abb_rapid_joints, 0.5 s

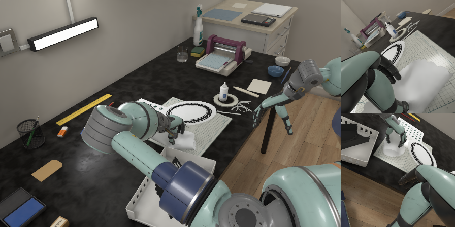R joints 97 39 -83 118 -93 77 -138, 451 -64 180, -22 -9 -97, 75 62 -23, 96, tips 15 -12 123, 21 106 124, 4 107 125, -13 107 122. L joints 109 44 -139 90 -42 8 144, 642 222 26, 17 -13 -98, -74 64 -21, 47, tips 14 -17 124, 21 -79 125, 4 -78 125, -13 -79 122. Torso joints 279. Camera -210 395 773, 80 -14 -59, -18 -98 -1
T_ROB_R: MoveAbsJ [97.4,39.2,-82.9,117.6,-93.1,77.4,-137.8], vmax, fine, tool0;
T_ROB_R: g_MoveTo 96.0;
T_ROB_R: Set_thumb [15.3,-12.0,122.9];
T_ROB_R: Set_index [21.0,106.0,124.1];
T_ROB_R: Set_middle [3.9,106.5,125.3];
T_ROB_R: Set_ring [-12.7,106.8,121.7];
T_ROB_L: MoveAbsJ [108.7,43.9,-138.6,89.6,-42.2,7.5,144.1], vmax, fine, tool0;
T_ROB_L: g_MoveTo 46.8;
T_ROB_L: Set_thumb [13.7,-16.7,123.9];
T_ROB_L: Set_index [21.0,-78.6,125.3];
T_ROB_L: Set_middle [4.3,-78.3,125.4];
T_ROB_L: Set_ring [-12.7,-78.9,121.5];
Set_torso [278.6];

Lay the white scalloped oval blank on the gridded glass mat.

T_ROB_R: MoveAbsJ [97.3,39.1,-82.9,117.3,-93.1,77.4,-138.0], vmax, fine, tool0;
T_ROB_R: Set_thumb [14.9,-12.2,123.0];
T_ROB_R: Set_index [21.0,106.4,123.8];
T_ROB_R: Set_middle [3.8,107.0,125.5];
T_ROB_R: Set_ring [-12.9,107.1,121.8];
T_ROB_L: MoveAbsJ [100.1,44.7,-126.4,84.6,-42.4,15.3,135.1], vmax, fine, tool0;
T_ROB_L: g_MoveTo 45.8;
T_ROB_L: Set_thumb [16.4,-17.6,125.4];
T_ROB_L: Set_index [21.0,-78.9,125.4];
T_ROB_L: Set_middle [4.4,-78.5,125.4];
T_ROB_L: Set_ring [-12.7,-79.0,121.5];
